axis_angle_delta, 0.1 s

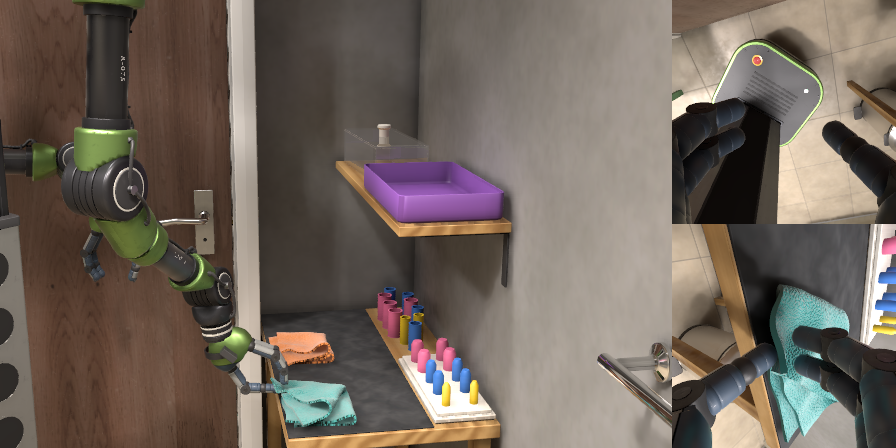R 358 -283 775, 52 -56 -64, 44 -46 77, 11, tips 0 -14 144, 12 14 145, -12 14 145. L 258 61 955, 0 0 -100, 45 -89 0, 56, tips 0 37 145, 12 -36 147, -12 -36 146. Base. Camera -812 -1319 1480, 77 59 -24, 61 -79 0

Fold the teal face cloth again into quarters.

right position: -0.1 0.1 -0.2; gripper: 0.8; thumb: 0.0 0.1 0.1; index: 0.0 0.0 0.0; middle: 0.0 0.0 0.0
left position: 0.0 0.0 0.0; index: 0.0 -0.1 0.0; middle: 0.0 0.0 0.0
